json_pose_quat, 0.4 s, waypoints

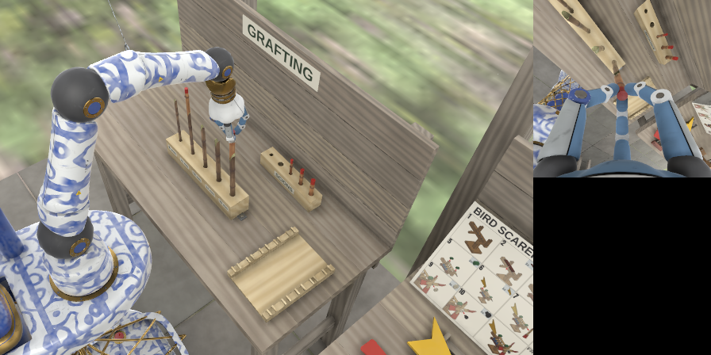R 531 77 1102, 17 4 -98, 45 -89 4, 10, tips 0 -13 146, 11 6 146, -11 6 146. Base. Camera 37 -704 2067, 39 49 -78, 82 -58 4
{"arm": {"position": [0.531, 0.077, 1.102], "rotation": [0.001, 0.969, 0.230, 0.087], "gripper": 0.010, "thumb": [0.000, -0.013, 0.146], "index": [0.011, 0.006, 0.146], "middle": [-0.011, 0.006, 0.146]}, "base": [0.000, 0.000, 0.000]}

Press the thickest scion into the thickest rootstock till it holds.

{"arm": {"position": [0.531, 0.078, 1.083], "rotation": [0.003, 0.970, 0.228, 0.085], "gripper": 0.000, "thumb": [0.000, 0.004, 0.136], "index": [-0.011, -0.008, 0.130], "middle": [0.010, -0.007, 0.130]}}
